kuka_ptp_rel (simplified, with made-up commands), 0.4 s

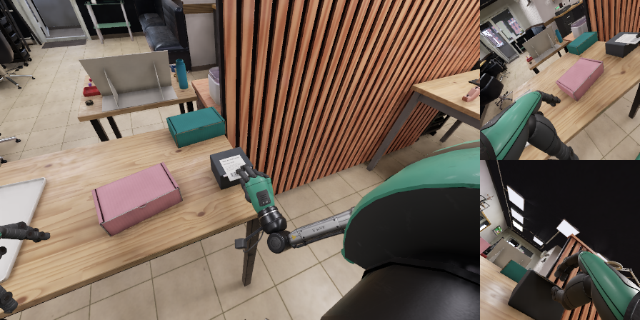R joints 26 60 -84 100 -78 -83 136, 453 -291 79, 92 -14 -37, 36 -5 93, 18, tips 15 32 123, 23 65 125, 6 65 125, -10 40 65, -21 39 59. L joints 45 81 -56 131 61 -49 41, 402 200 173, -5 -17 -98, -95 31 -1, 96, tips 15 12 123, 24 -105 124, 6 -107 125, -10 -40 66, -22 -39 60. Torso joints 339. Base. Head -32 42. Camera 89 -44 580, 60 -39 -70, -53 -85 2

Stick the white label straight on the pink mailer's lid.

R: PTP_REL {A1 0.22, A2 -0.26, A3 0.24, A4 -0.54, A5 0.13, A6 0.46, A7 0.18}
R: GRIP(12.0)
R: SET_thumb({thumb_x -0.2, thumb_y 0.4, thumb_z 0.7})
R: SET_index({index_x 0.3, index_y -4.3, index_z 0.3})
R: SET_middle({middle_x 0.0, middle_y -3.9, middle_z 0.8})
R: SET_ring({ring_x -0.5, ring_y 0.0, ring_z 1.3})
